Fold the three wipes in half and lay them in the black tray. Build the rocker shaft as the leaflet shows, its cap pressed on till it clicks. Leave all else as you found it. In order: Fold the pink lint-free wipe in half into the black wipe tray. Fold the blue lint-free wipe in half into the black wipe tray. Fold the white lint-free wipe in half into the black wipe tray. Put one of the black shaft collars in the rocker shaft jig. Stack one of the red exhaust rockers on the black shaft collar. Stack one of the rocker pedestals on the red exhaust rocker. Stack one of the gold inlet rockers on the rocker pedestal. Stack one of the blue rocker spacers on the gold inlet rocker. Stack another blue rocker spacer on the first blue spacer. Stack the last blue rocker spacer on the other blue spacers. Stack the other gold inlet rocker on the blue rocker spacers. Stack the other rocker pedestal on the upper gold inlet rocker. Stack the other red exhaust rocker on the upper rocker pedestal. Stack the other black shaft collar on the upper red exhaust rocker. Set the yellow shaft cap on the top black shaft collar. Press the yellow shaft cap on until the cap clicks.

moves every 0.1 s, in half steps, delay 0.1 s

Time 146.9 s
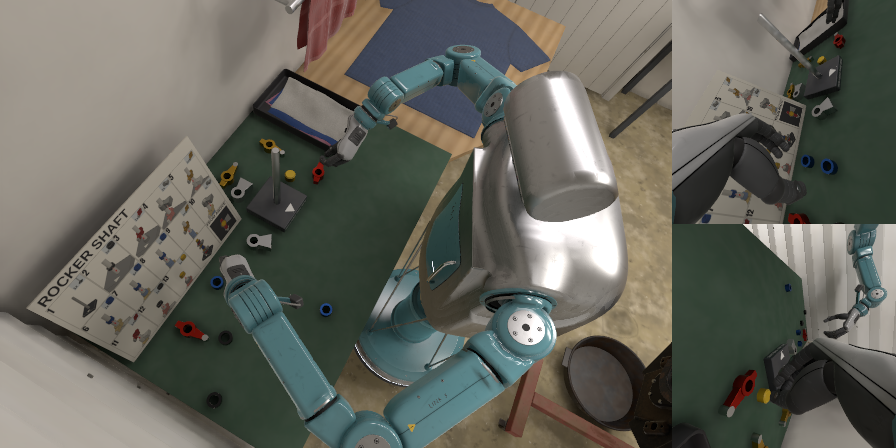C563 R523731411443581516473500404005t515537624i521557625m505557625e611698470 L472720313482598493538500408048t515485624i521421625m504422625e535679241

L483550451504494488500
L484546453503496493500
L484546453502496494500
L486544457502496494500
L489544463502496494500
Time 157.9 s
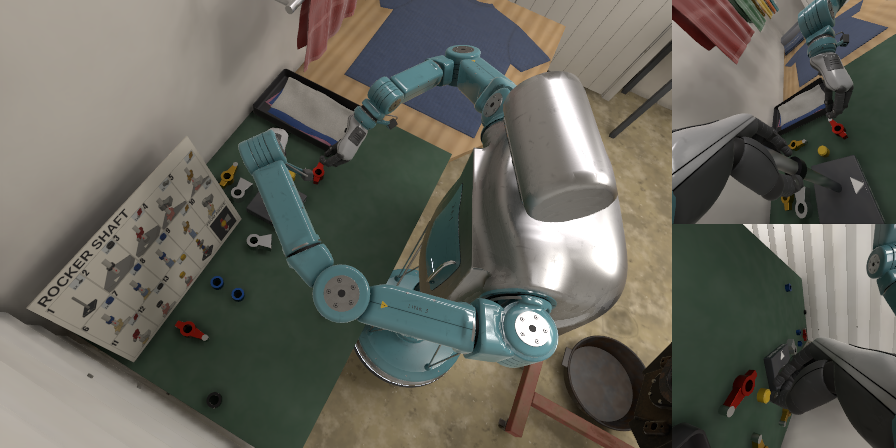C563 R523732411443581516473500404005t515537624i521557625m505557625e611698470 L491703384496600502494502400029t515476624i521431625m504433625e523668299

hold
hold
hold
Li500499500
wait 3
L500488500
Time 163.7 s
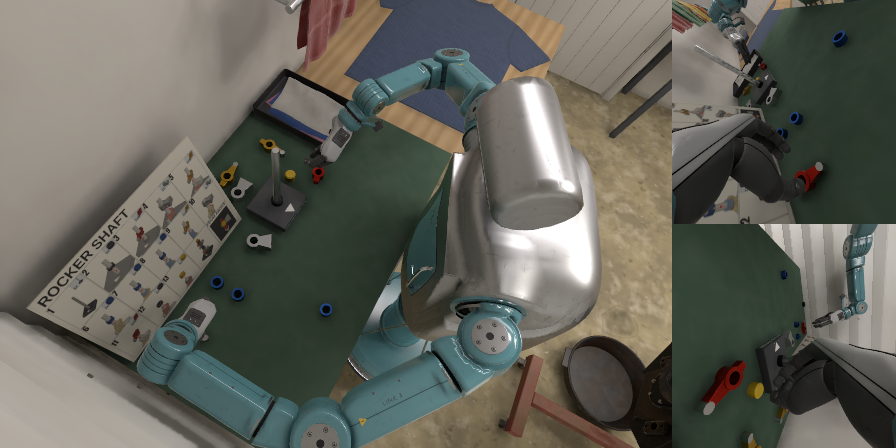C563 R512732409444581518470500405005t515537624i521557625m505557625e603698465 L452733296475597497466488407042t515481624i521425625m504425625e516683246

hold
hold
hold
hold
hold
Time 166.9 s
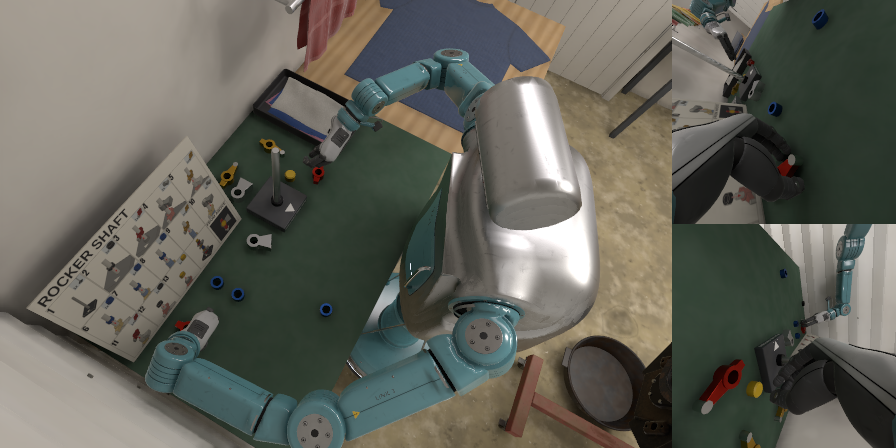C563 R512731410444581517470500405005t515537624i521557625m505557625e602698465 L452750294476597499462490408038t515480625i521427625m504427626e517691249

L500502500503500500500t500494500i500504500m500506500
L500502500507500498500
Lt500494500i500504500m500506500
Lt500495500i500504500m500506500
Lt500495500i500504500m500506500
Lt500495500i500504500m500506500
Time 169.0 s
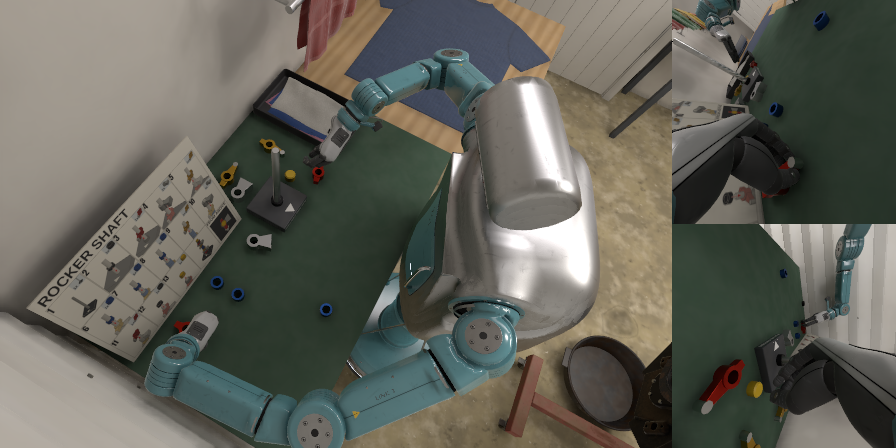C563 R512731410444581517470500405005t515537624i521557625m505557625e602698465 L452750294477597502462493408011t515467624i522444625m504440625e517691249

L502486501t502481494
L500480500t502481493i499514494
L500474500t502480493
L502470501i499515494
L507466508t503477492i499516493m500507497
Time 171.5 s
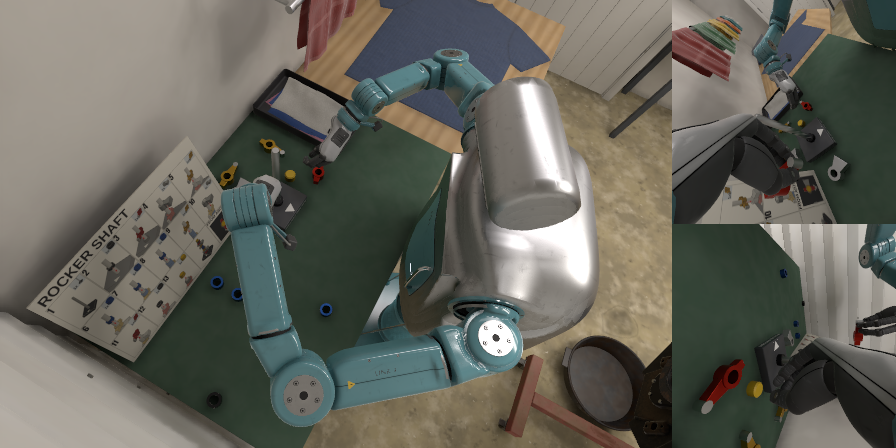C563 R512732410444581518470500405005t515537624i521557625m505557625e602698465 L485692349477597500472493404010t515467624i521444625m504440625e508668264

L528464564
L528472561500498500500
L526480557502498501500
L524488553502498501500
L519496549500498500500
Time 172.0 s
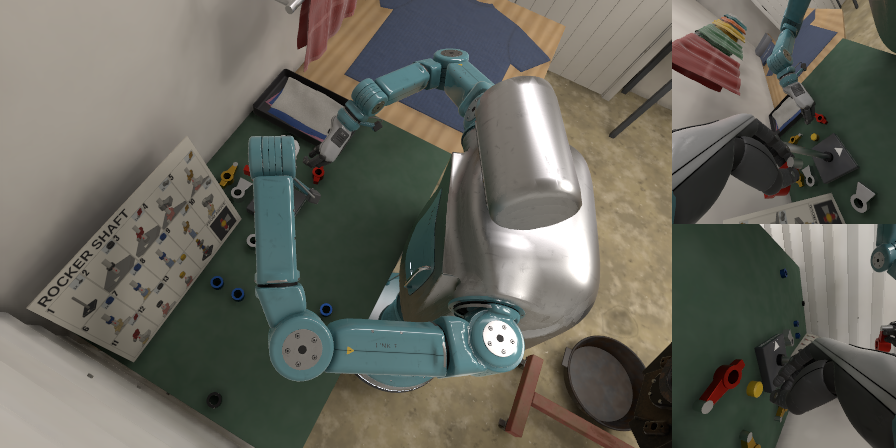C563 R512732410444581518470500405005t515537624i521557625m505557625e602698465 L493683365477597499474493404010t515467624i521444625m504440625e507660278

L518498548500498500500
L518500545
L517500539502498501500
L514502534
L511502527
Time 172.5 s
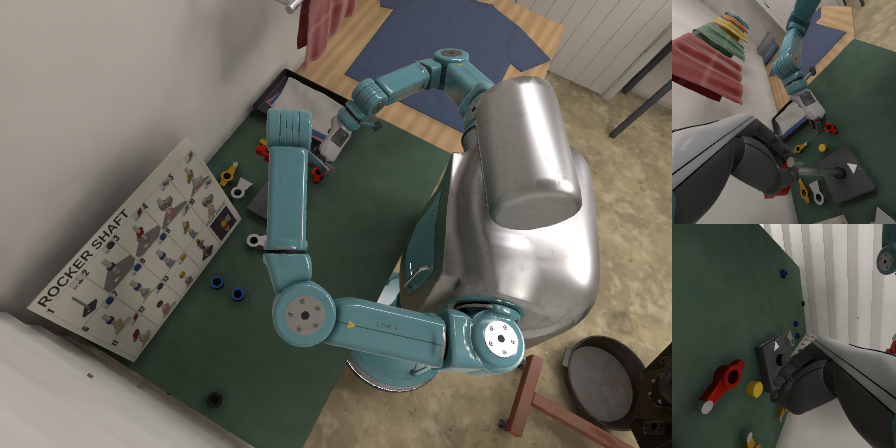C563 R512732410444581517470500405005t515537624i521557625m505557625e602698465 L498683377477597498476493403010t515467624i521444625m504440625e507658289

L506502521
L503500513500498500500
hold
hold
hold
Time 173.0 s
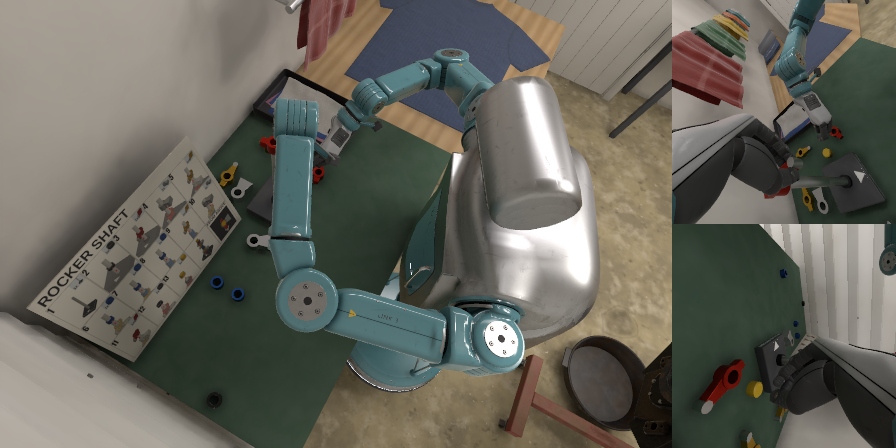C563 R512732410444581517470500405005t515537624i521557625m505557625e602698465 L499683382477597498477493403010t515467624i521445625m504440625e508658293

hold
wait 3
L501502498504500501500
L503504497509500502500e495504483
L503504497510500503500
L503504497510500503500
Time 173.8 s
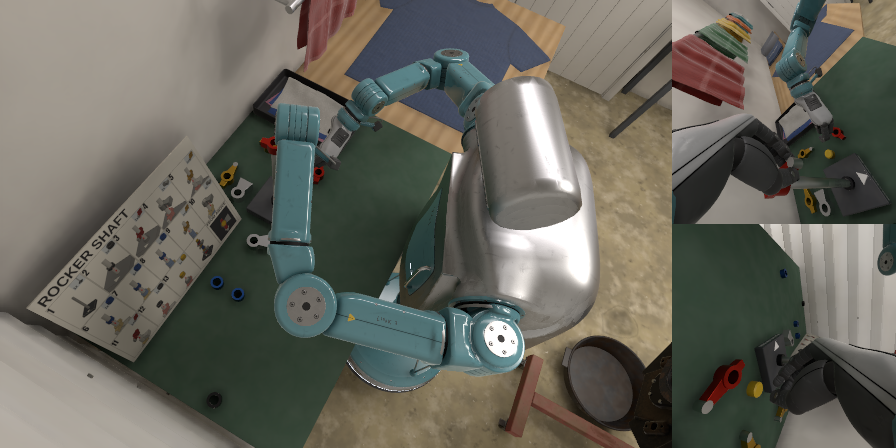C563 R512732410444581517470500405005t515537624i521557625m505557625e602698465 L499684382476597502477496403010t515467624i521444625m504440625e508659291

L501502498
L498500499503500503500
hold
hold
hold
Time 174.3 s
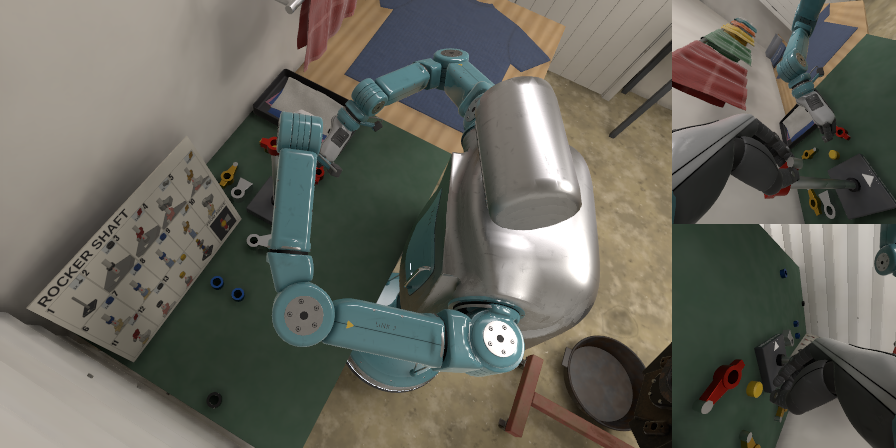C563 R512732410444581517470500405005t515537624i521557625m505557625e602698465 L499684381474596506477500403010t515467624i521444625m504440625e507660288

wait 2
L500504503
L500508503
L500510500
L500510500
L500510500
L500510500
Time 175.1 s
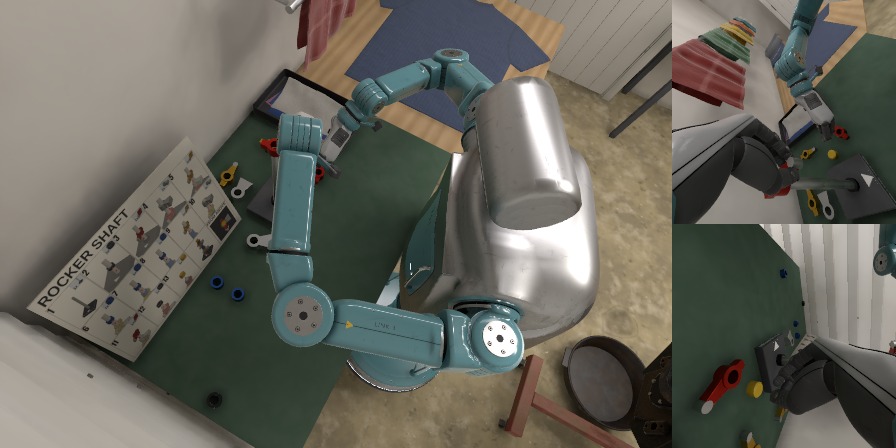C563 R512732410444581517470500405005t515537624i521557625m505557625e602698465 L499686382474596506477500403010t515467624i521445625m504440625e507661288

L500506500
hold
hold
L500504500
L500512500500502500500
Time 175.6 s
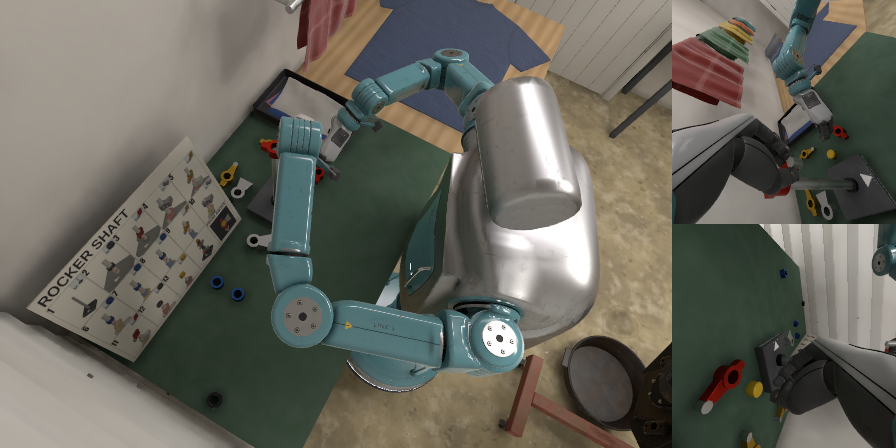C563 R512732410444581517470500405005t515537624i521557625m505557625e602698465 L499687382474596506477500403010t515467624i521444625m504440625e507662288

L500520500
L501524498
L500528497500502500500
L500530497
L498532499500504500500
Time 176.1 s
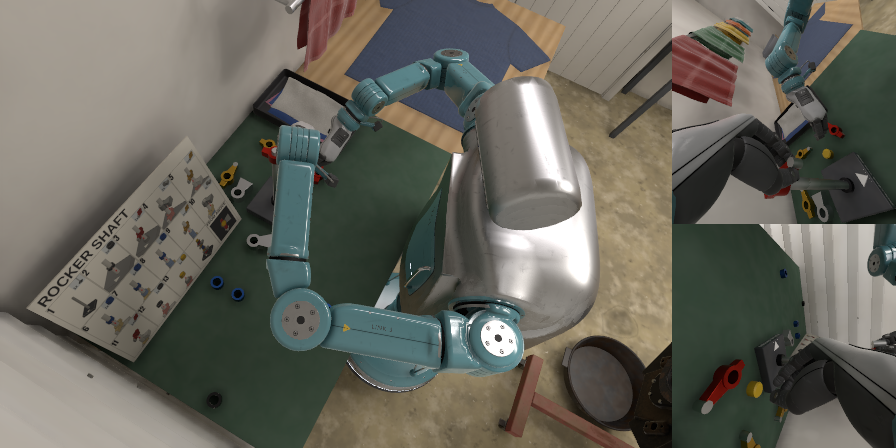C563 R512732410444581517470500405005t515537624i521557625m505557625e602698465 L500693381474596506475500403010t515467624i521444625m504440625e507666287

L498536499500504500500
L500542497500506500500
L500546497500506500500
L500550497500506500500
L500552497500506500500e502524491
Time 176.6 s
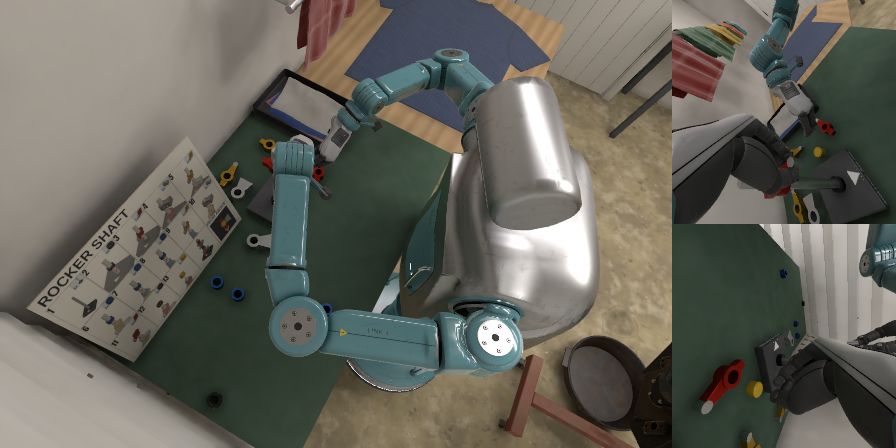C563 R512732410444581517470500405005t515537624i521557625m505557625e602698465 L499704381474596508471500404010t515467624i521445625m504440625e507672286

L500554497500508500500
L500554497500508500500
L500556497500506500500
L497556497500506500500
L497554497500506500500
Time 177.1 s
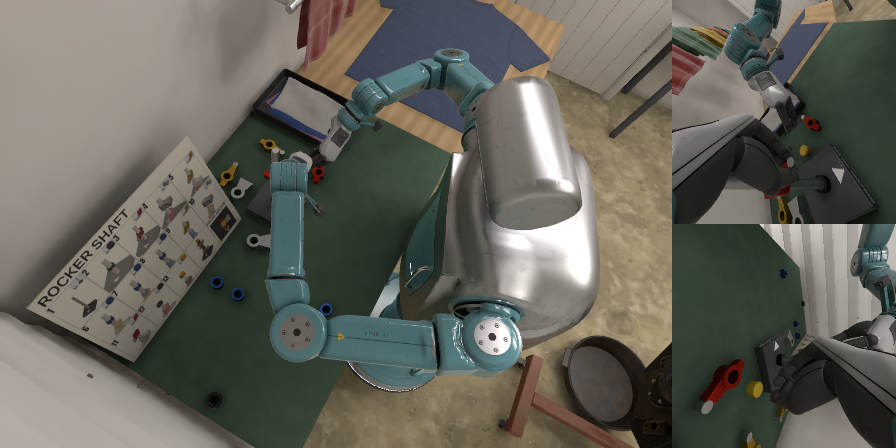C563 R512732410444581517470500405005t515537624i521557625m505557625e602698465 L499719380475596509465500406010t515467624i521445625m504440625e508680284

L500552497500506500500
L500548497500506500500
L498544499500506500500
L498540499500506500500
L500534497500506500500
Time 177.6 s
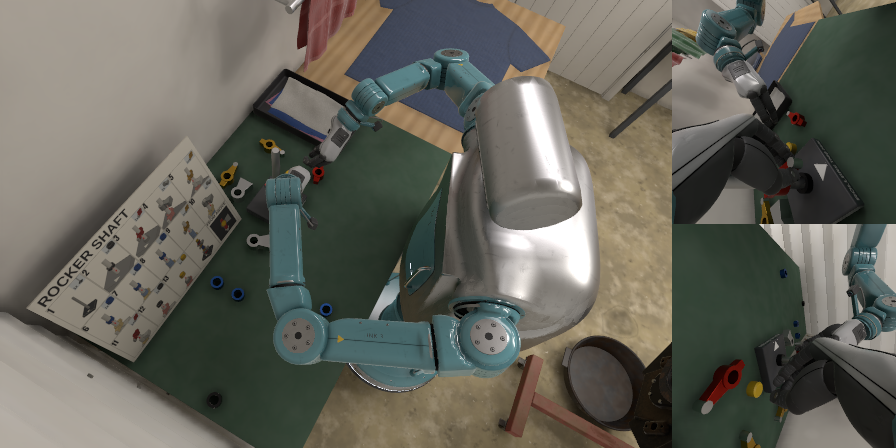C563 R512732410444581517470500405005t515537624i521557625m505557625e602698465 L499732380476596510460500408010t515467624i521445625m504440625e509687284

L500530500
L500524500
L500520500
L500514500
L500510500
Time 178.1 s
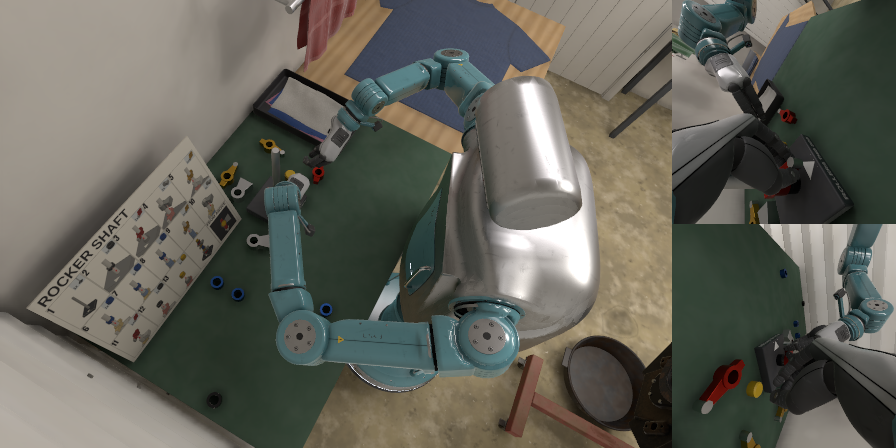C563 R512732410444581517470500405005t515537624i521557625m505557625e602698465 L499739380476597511458500409010t515467624i521445625m504440625e511691284

L500506500
hold
hold
L500500500
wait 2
Lt501488496i500509497m500504498
Lt501500500i500501500m500501500
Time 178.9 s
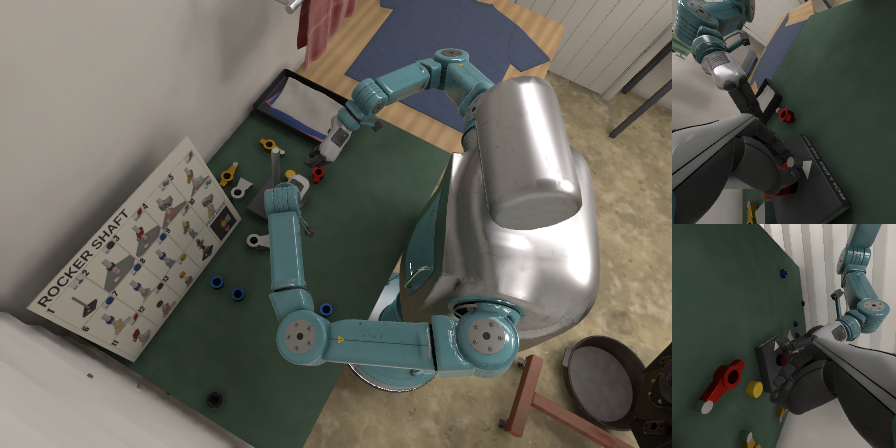C563 R512732410444581517470500405005t515537624i521557625m505557625e602698465 L499740380476596511458500409010t515467624i521445625m504440625e511692284

Lt500501500i500499500m500499500
Lt500501500i499498500m500498500
Lt500501500i500498500m500498500
Lt500502500i500498500m500497500
Lt500508500i500489499m500492500
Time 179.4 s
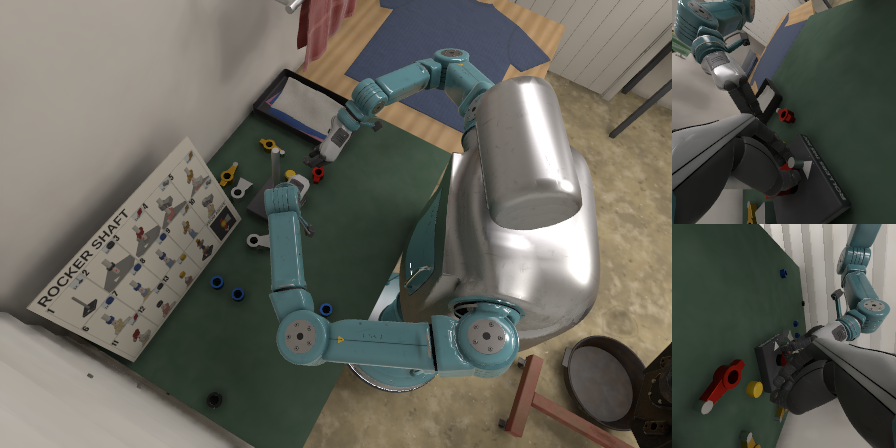C563 R512732410444581517470500405005t515537624i521557625m505557625e602698465 L499740380476596511458500409015t515469624i521442626m504438625e511692284

Lt500513500i500484499m500487500
Lt500516500i500481500m500484500
Li500486500m500488500
Lm500494500
hold
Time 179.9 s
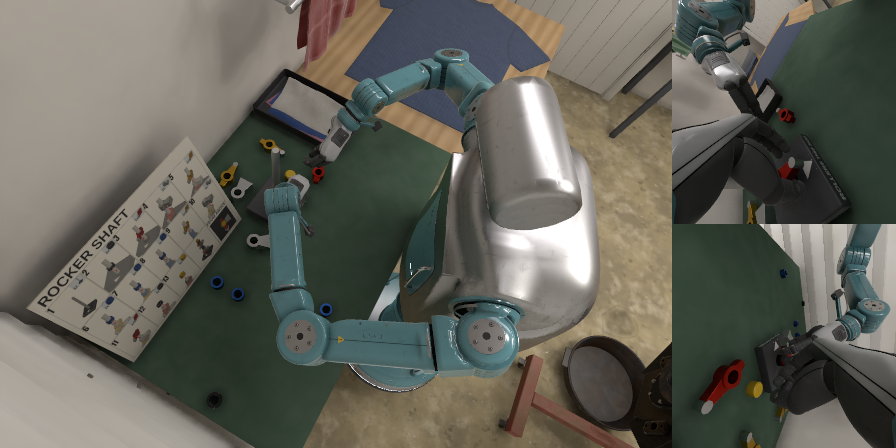C563 R512732410444581517470500405005t515537624i521557625m505557625e602698465 L499740380476596511458500409050t515486624i521421625m504421625e511692284

hold
hold
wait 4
L504496498
L511488496e495488493
L515478494502500501500
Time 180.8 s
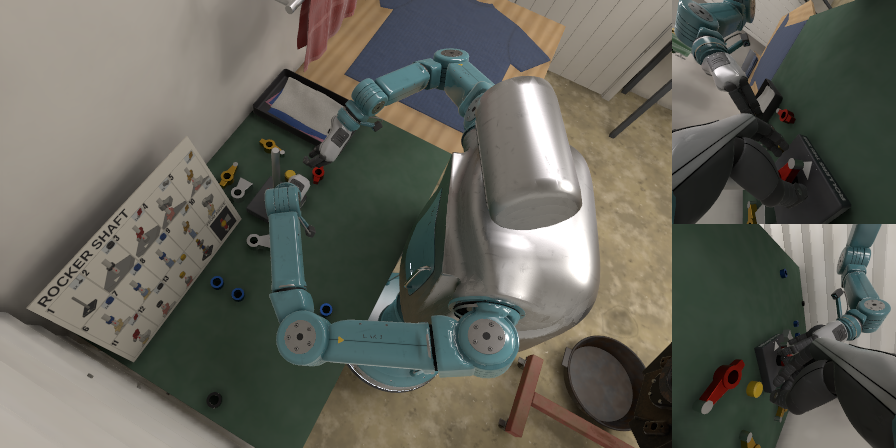C563 R512732410444581517470500405005t515537624i521557625m505557625e602698465 L499739380476596511458500409055t515488624i521419625m504419625e511692284

L519472492
L516474487500496500500
L507480485500492500500
L497486472500486500500
L488492452500480500500
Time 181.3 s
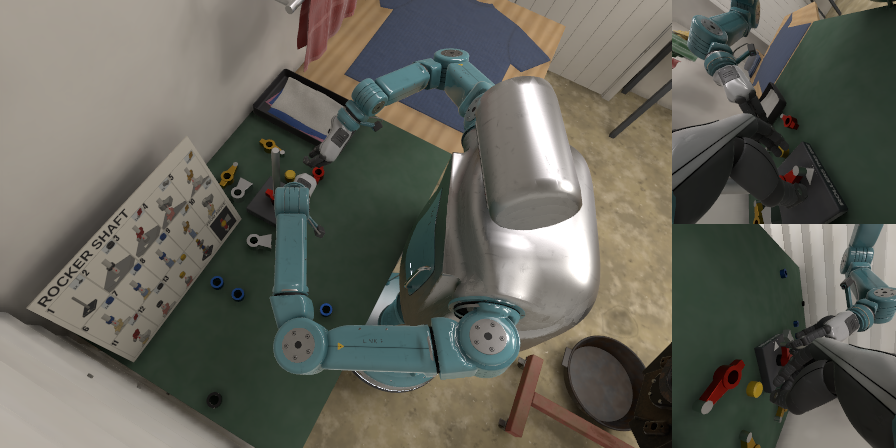C563 R512732410444581517470500405005t515537624i521557625m505557625e602698465 L503733376475596511462500408055t515488624i521418625m504419625e510689280

L482494436500476500500
L479498434500476500500
L473504442500478500500
L464514453500478500500
L457522460500480500500
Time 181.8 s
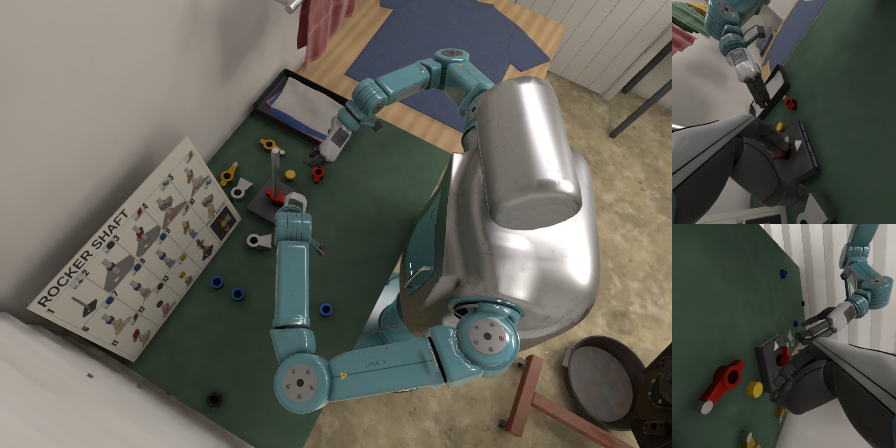C563 R512731410444581517470500405005t515537624i521557625m505557625e602698465 L497733361473596506482501402055t515488624i521418625m504419625e511689265

L452530467497480500500
L456532478499482502500
L469532488500484500500
L482530493500488500500
L493528499e502508501
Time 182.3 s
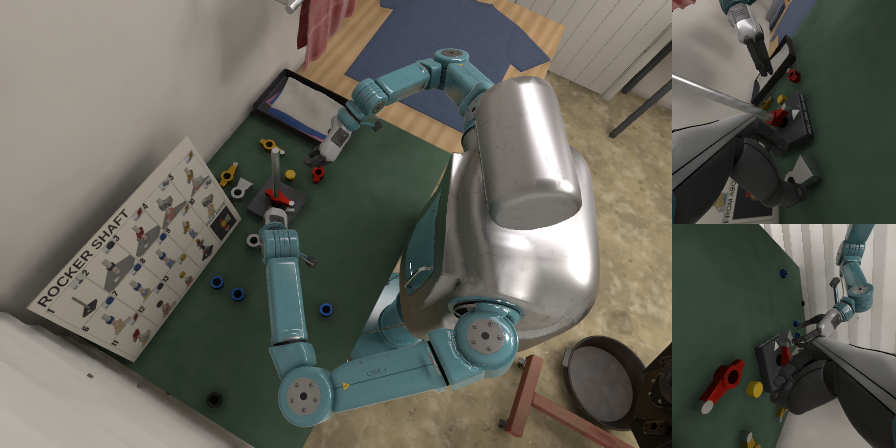C563 R512732410444581517470500405005t515537624i521557625m505557625e602698465 L487741354473596501498500400055t515488624i521418625m504419625e513692260

L499526502500498500500
L499524502
L497524500
L497522500
L500518500
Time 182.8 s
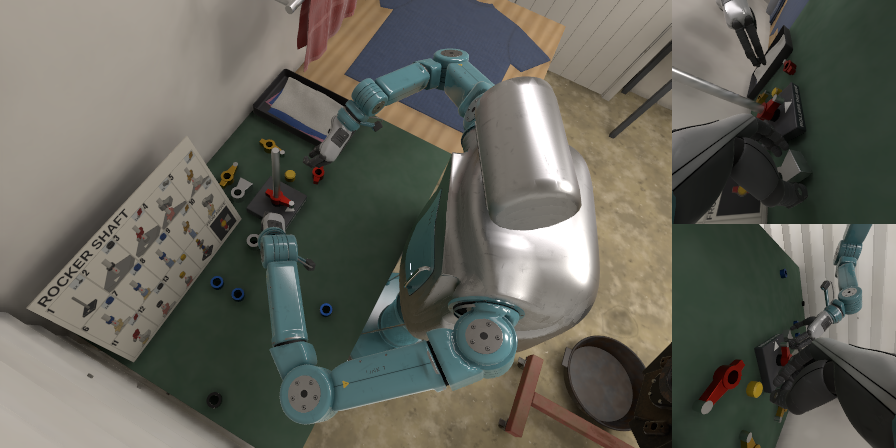C563 R512731410444581517470500405005t515537624i521557625m505557625e602698465 L486747354473596500500500400055t515488624i521418625m504419625e514695261

L502512501
L502508501
hold
hold
hold
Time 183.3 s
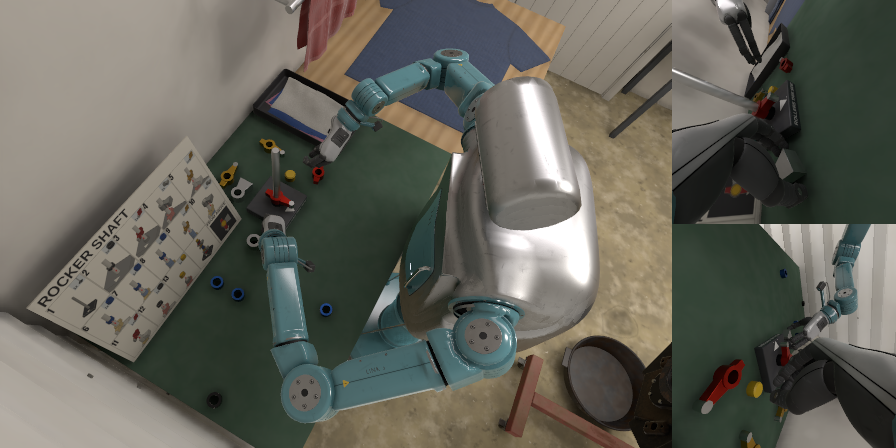C563 R512732410444581517470500405005t515537624i521557625m505557625e602698465 L486750354473596500500500400055t515488624i521418625m504419625e514696261

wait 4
Lt500494500i500505500m500505500
hold
Li500505500m500505500
Lt500496500i500505500m500504500
Lt500497500m500504500
Lt500497500i500504500m500504500
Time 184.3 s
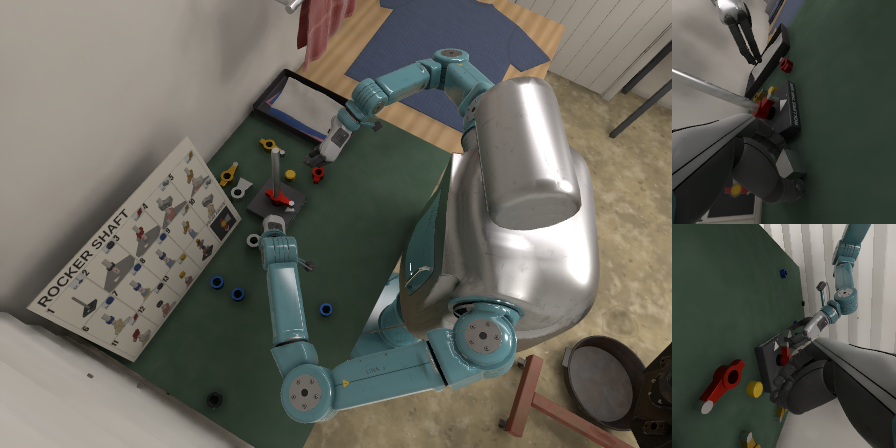C563 R512732410444581517470500405005t515537624i521557625m505557625e602698465 L486750354473596500500500400041t515482624i521426625m504426625e514696261

Lt500497500i500504500m500504500
Lt500496500i500501500m500504500
Lt500496500i500498500m500504500
Lt500496500m500504500
Lt500502500m500504500
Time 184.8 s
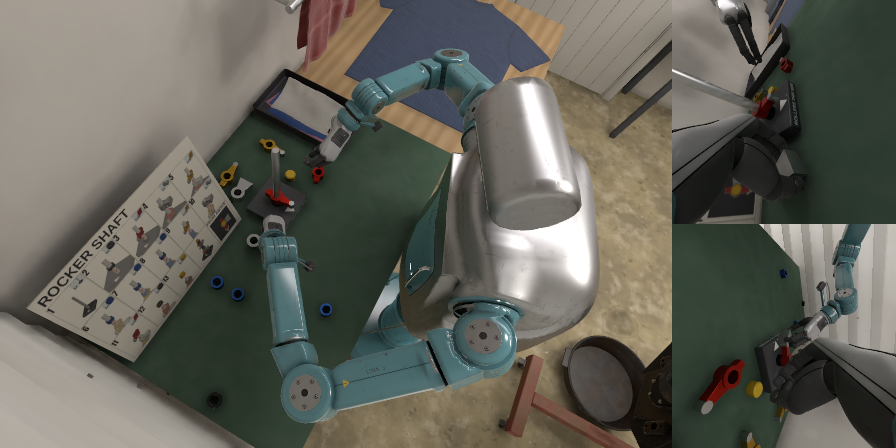C563 R512731410444581517470500405005t515537624i521557625m505557625e602698465 L486750354473596500500500400033t515477624i521427625m504432625e514696261

Lt500497500i500503500m500501500
Lt501488498i500509499m500503499
Lt502478494i500513497m500505497
Lt502477493i500513496m500507497
Lt502477493i500515496m500509497
Li500516496
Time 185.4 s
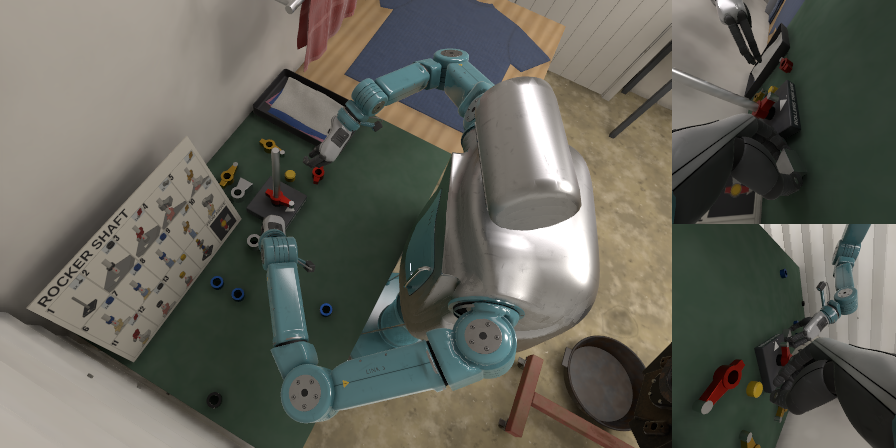C563 R512732410444581517470500405005t515537624i521557625m505557625e602698465 L486750354473596500500500400028t516474624i521429625m504433625e514696261

Lt501477493
Lt502476492i499516496
Lt502475492
L500496500
L498492499m501509497
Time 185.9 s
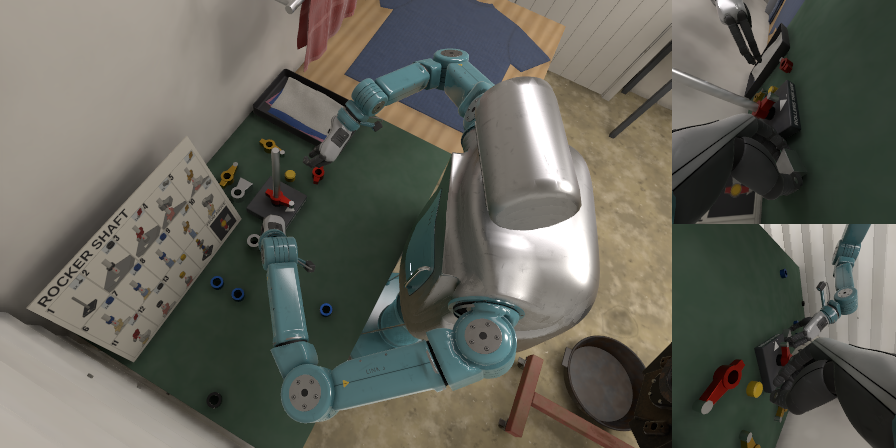C563 R512732410444581517470500405005t515537624i521557625m505557625e602698465 L486750354473596500500500400028t516474624i521430625m504433625e514696261

L498484499
L500476500500498500500
L503468500
L503462500500496500500
L506452502500492500500
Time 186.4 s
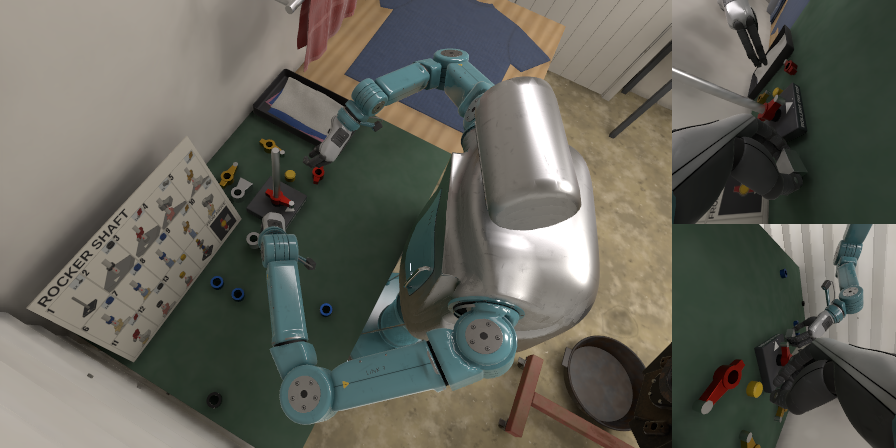C563 R512732410444581517470500405005t515537624i521557625m505557625e602698465 L486745354473596500500500400028t516474624i521430625m504433625e514694261

L510440503500490500500
L515428504500488500500
L516418505500486500500
L518414509500488500500e484454513
L518412512498488499500
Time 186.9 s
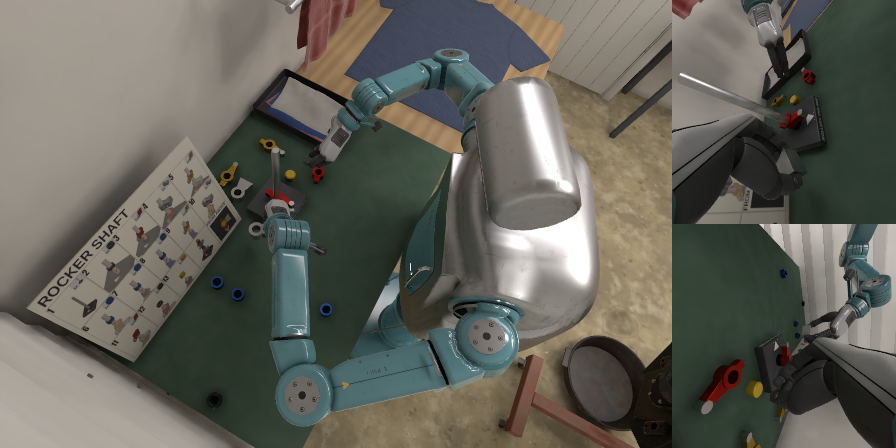C563 R512732410444581517470500405005t515537624i521557625m505557625e602698465 L489729355473596497510500400028t516474624i521430625m504433625e511688261

L516414515498488499500
L515418517500486500500
L508420522500478500500
L506420528500472500500
L504418537500468500500
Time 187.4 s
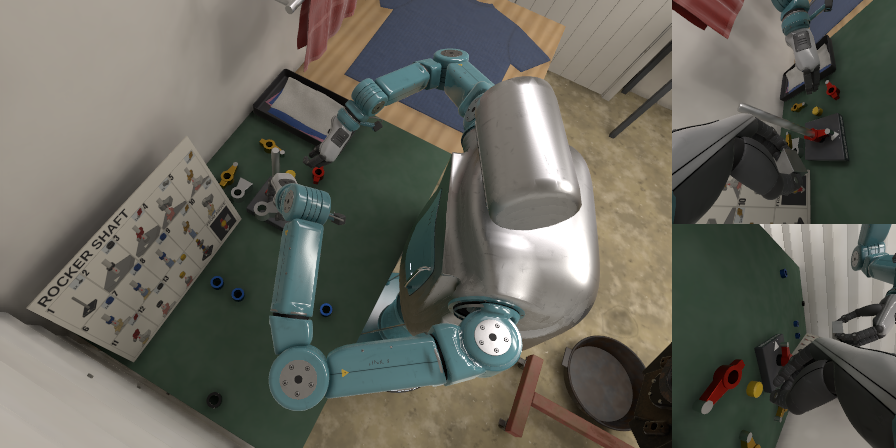C563 R512732410444581518470500405005t515537624i521557625m505557625e602698465 L493706359474596493524500403028t516474624i521430625m504433625e508676268

L504418542500468500500
L503424547500468500500
L504434549500468500500
L504450549500468503500
L505466548500470503500
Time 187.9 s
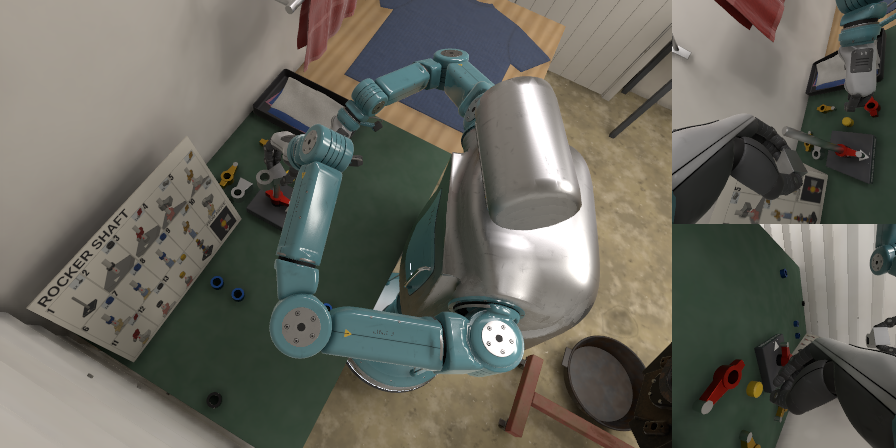C563 R512732410444581518470500405005t515537624i521557625m505557625e602698465 L494687370478596486551499414028t516474624i521430625m504433625e507662287

L503484544500476500500e516470557
L504496542500484500500e517476549
L506500541500488500500e516480541
L506500541502490501500e518470541
L505502538500490500500e519470534
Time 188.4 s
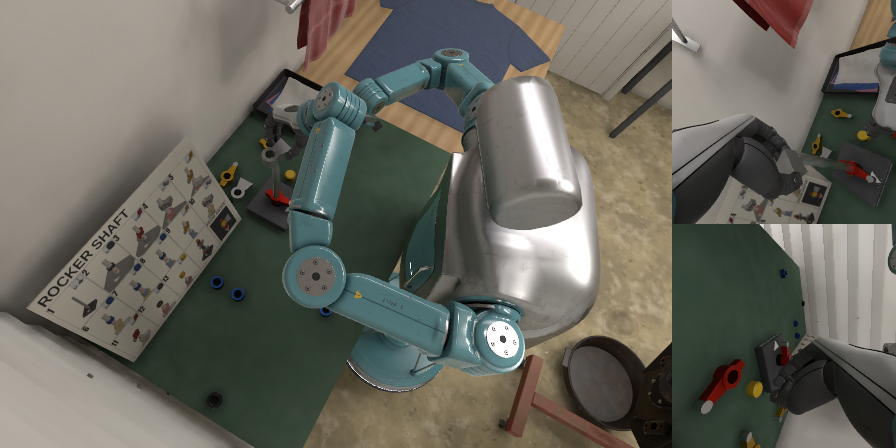C563 R512731410444581518470500405005t515537624i521557625m505557625e602698465 L495682381480596481567499426028t516474624i521430625m504433625e511654302

L505498535502490501500e520468532
L504502527500492500500e517478527
L502500520e513480519
L502500510502498501500
hold
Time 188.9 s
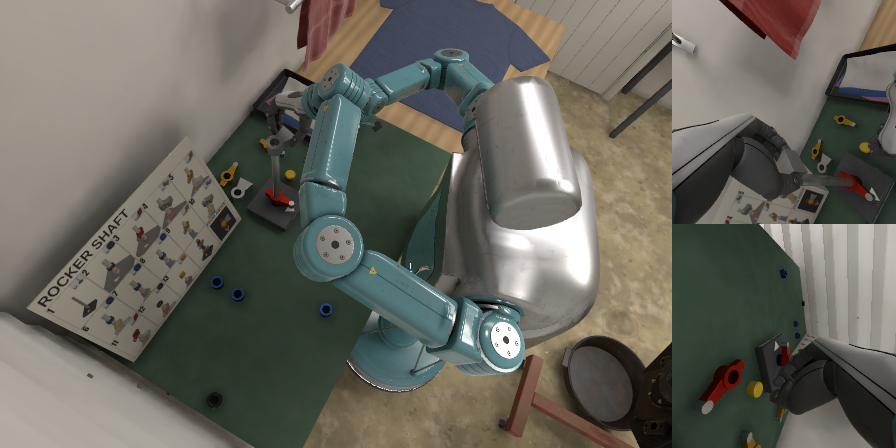C563 R512732410444581517470500405005t515537624i521557625m505557625e602698465 L496683389482596480572499431028t516474624i521430625m504433625e516647310

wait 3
L500500500
hold
hold
L501502498496500502500
L501506498496500505500e505490504
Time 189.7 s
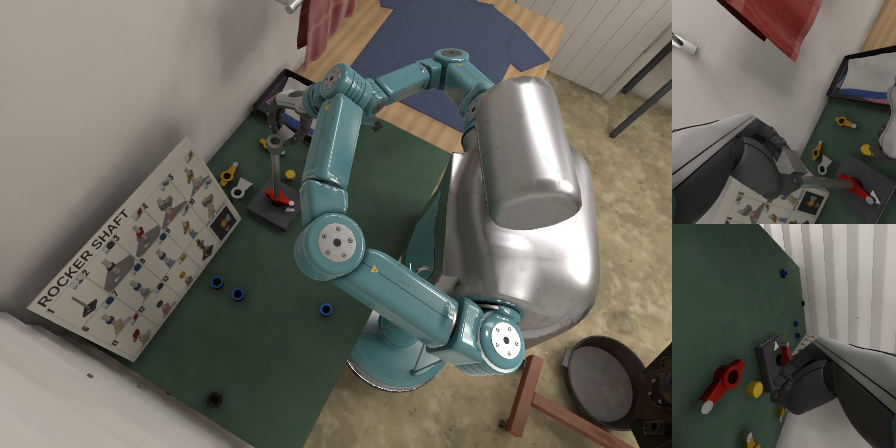C563 R512732410444581517470500405005t515537624i521557625m505557625e602698465 L496683390481596481573500431028t516474624i521430625m504433625e516647310

L503504500496500505500e504490501
Le503494500
hold
hold
hold
